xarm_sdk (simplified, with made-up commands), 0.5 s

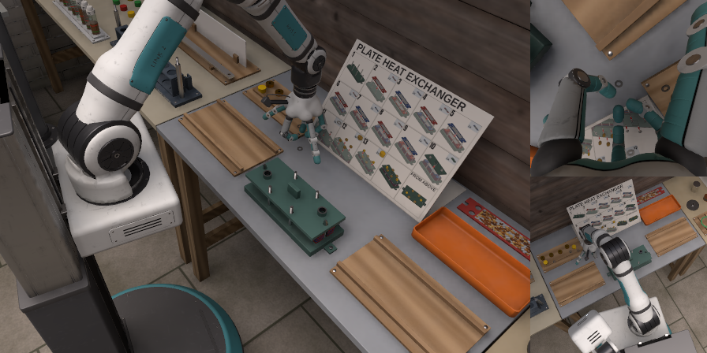R 576 145 47, 0 0 -100, 98 20 0, 23, tips 0 -19 133, 113 -36 129, 12 16 132, -11 16 132, -112 -36 130. Base. Camera 50 -701 886, 31 63 -71, 90 -43 2
arm.set_servo_cartesian([575.6, 145.1, 46.8, -180.0, 0.0, 101.5])
arm.set_gripper_position(124)
arm.move_thumb(0.0, -19.5, 132.6)
arm.move_index(113.1, -36.3, 128.7)
arm.move_middle(11.5, 16.1, 132.2)
arm.move_ring(-11.5, 15.6, 132.4)
arm.move_little(-111.7, -36.5, 130.3)
base.move(0.0, 0.0, 0.0)

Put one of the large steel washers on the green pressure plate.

arm.set_servo_cartesian([575.2, 145.5, 21.7, -179.9, 0.1, 101.0])
arm.set_gripper_position(127)
arm.move_thumb(0.0, -19.9, 132.1)
arm.move_index(113.2, -36.2, 128.6)
arm.move_middle(11.6, 16.3, 132.4)
arm.move_ring(-11.7, 15.7, 132.6)
arm.move_little(-113.1, -37.0, 129.6)
